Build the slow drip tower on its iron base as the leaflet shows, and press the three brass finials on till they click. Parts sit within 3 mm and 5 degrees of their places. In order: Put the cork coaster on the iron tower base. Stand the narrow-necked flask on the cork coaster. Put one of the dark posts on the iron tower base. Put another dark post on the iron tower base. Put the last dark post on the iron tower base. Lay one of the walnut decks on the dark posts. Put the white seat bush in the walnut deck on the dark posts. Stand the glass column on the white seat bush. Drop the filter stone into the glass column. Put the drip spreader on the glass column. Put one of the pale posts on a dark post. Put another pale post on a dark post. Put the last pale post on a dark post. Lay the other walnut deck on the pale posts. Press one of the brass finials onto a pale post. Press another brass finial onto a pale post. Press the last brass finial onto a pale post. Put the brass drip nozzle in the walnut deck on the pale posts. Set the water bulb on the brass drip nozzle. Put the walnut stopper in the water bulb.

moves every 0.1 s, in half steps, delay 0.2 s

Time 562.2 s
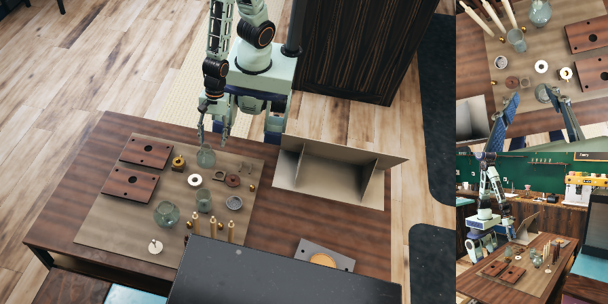C551 R490770488496596473402502522066e506624543

R488528514
R495518507
hold
hold
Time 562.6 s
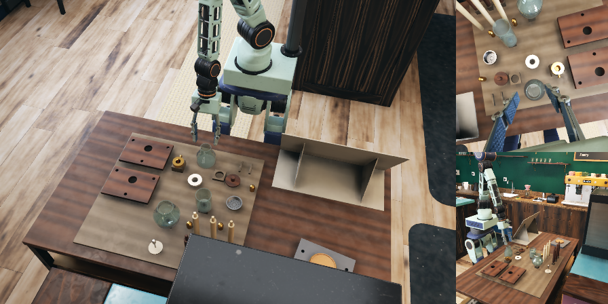C551 R486775492496596473402502522066e499627542

hold
hold
hold
hold
R500512497
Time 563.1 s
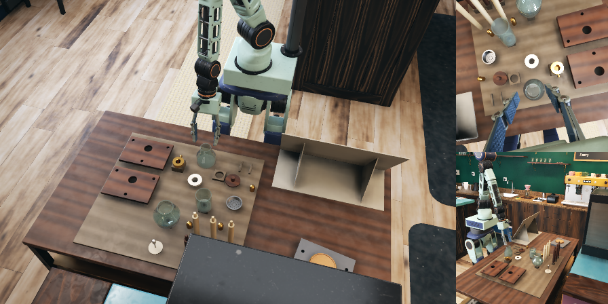C551 R486775492496596473402502522066e499626542

R499526494500500503500
R499538494
R500542497499500502500
R498536499
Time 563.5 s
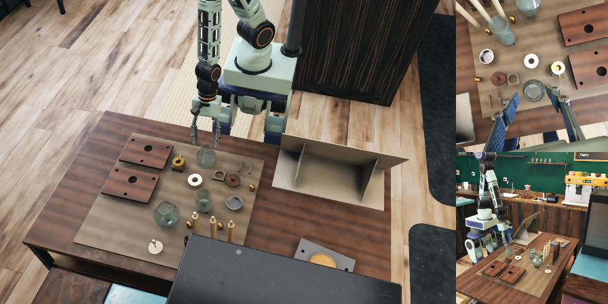C551 R486781491495596474402501522066e496630536

R500526500
hold
R500502500
hold
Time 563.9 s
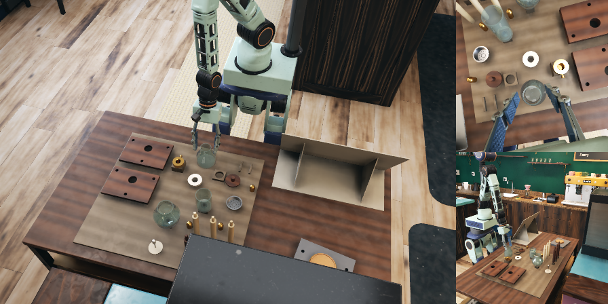C551 R486786491494596473402501522066e492634531

R500500500500498500460
R500500500500498500460
R500500500500500500460
R500500500500500500460
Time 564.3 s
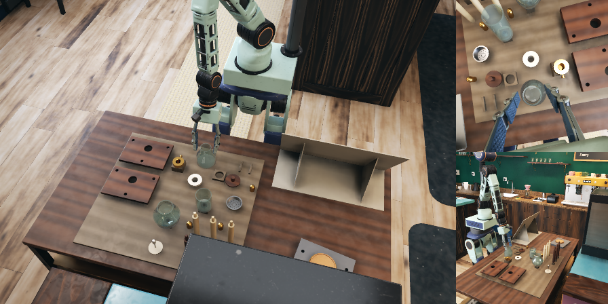C551 R486786491494596473402500521054e491634531

R500500500500500500460
R500500500500500500490
R500500500500500500490
R500500500500500500490
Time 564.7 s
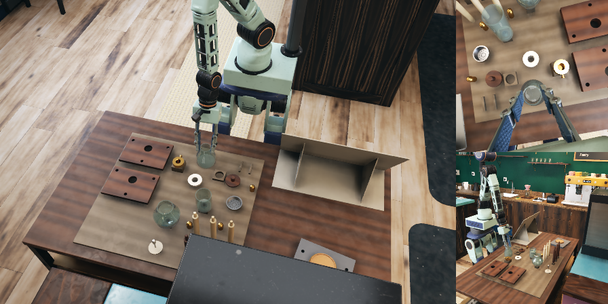C551 R486786491494596473402500521043e492634531

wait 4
R501488498
R503474495
R507470493
R512474486
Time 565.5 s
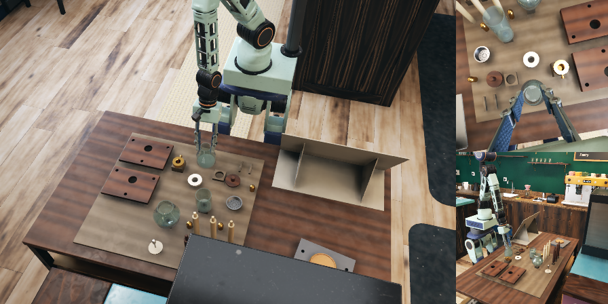C551 R486784491494596473402500521043e494632533

R524476473
R536474457
R553472439500498500500
R563472427500496500500
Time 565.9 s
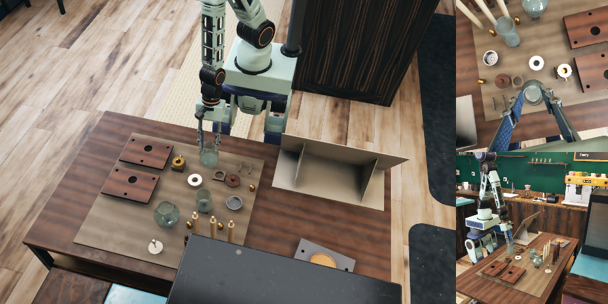C551 R491778485494596473402500521043e503628532

R569472419
R572474419497496500500
R572474419
R572474419497496500500
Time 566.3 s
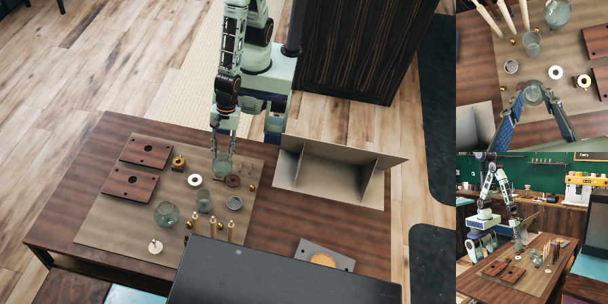C551 R506772468495596473402500519043e520627526

R572476419
R573478417498496499500
R573484417
R572486419499496502500
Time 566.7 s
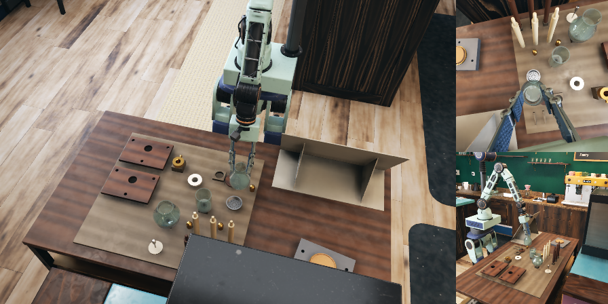C551 R522767451496596473401501517043e533629520

R563490427
R559494434497498500500
R561498431497496498500
R566500424498496499500
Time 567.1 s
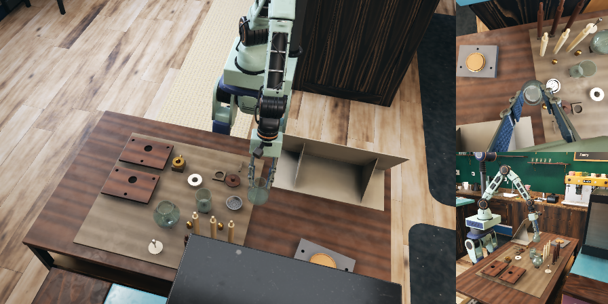C551 R537765434496596473401500515043e544634513

R571502420
R574506420497496500500
R573510417
R570514417498496499500
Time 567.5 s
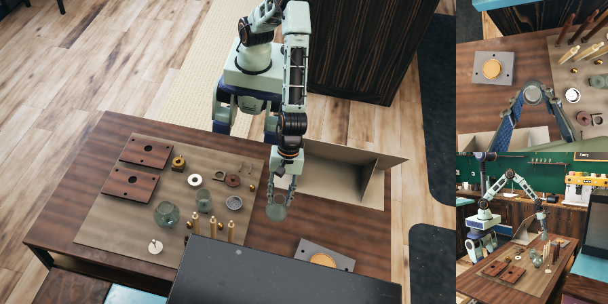C551 R552766417497596473401500512043e552644504

R573516417498496499500
R572516419
R574516420496496499500
R571516420
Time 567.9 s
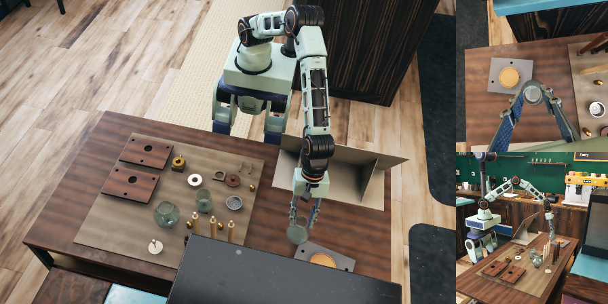C551 R568770399497596473401500510043e559660493

R563520427497496500500
R554526440
R534528463497498498500
R513524482
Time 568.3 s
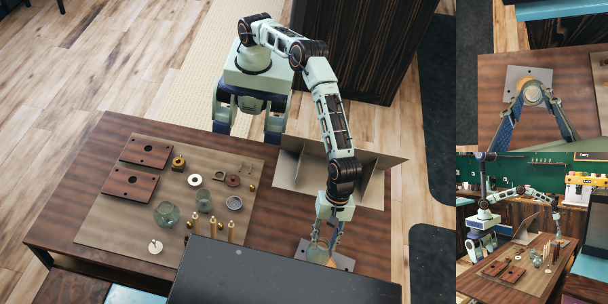C551 R582775383497596473400499508043e564683484

R502512494
hold
hold
hold
